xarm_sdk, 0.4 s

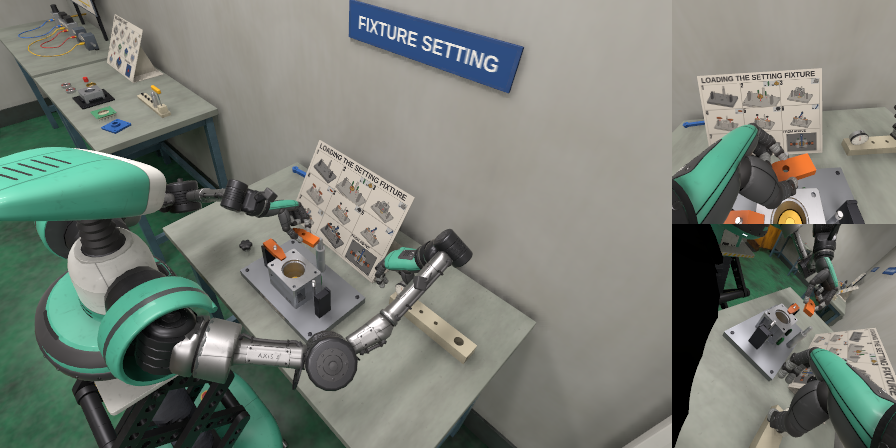R 519 -355 192, 0 0 -100, -19 98 0, 44, tips 15 17 124, 24 76 125, 7 77 125, -10 40 66, -21 39 59. L 456 -79 220, 14 -52 -84, -97 -26 -1, 14, tips 16 -27 124, 15 -66 125, 6 -45 63, -10 -43 56, -22 -42 51. Base. Camera 8 -691 963, 50 53 -68, 73 -68 0
right.set_servo_cartesian([518.8, -355.0, 192.1, 179.9, 0.2, -169.1])
right.set_gripper_position(394)
right.move_thumb(15.0, 17.0, 124.4)
right.move_index(23.5, 76.3, 124.9)
right.move_middle(6.5, 76.6, 125.2)
right.move_ring(-9.8, 40.2, 65.7)
right.move_little(-21.5, 39.2, 59.4)
left.set_servo_cartesian([456.0, -79.1, 220.2, -179.5, -32.5, -75.4])
left.set_gripper_position(120)
left.move_thumb(15.8, -26.9, 123.7)
left.move_index(14.8, -66.1, 125.0)
left.move_middle(6.2, -44.8, 62.5)
left.move_ring(-10.1, -43.4, 55.9)
left.move_little(-21.9, -41.9, 51.0)
base.move(0.0, 0.0, 0.0)

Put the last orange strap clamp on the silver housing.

right.set_servo_cartesian([518.7, -355.1, 192.1, 179.9, 0.2, -169.1])
right.set_gripper_position(395)
right.move_thumb(15.1, 16.8, 124.4)
right.move_index(23.5, 76.7, 125.4)
right.move_middle(6.5, 76.3, 125.3)
right.move_ring(-9.8, 39.8, 65.5)
right.move_little(-21.1, 39.2, 59.4)
left.set_servo_cartesian([417.9, -156.6, 197.5, -179.9, -32.6, -89.4])
left.set_gripper_position(2)
left.move_thumb(17.8, -45.5, 117.9)
left.move_index(17.9, -46.9, 118.9)
left.move_middle(6.2, -44.6, 62.4)
left.move_ring(-10.2, -43.7, 55.6)
left.move_little(-21.6, -41.9, 51.0)
base.move(0.1, 0.2, 0.0)
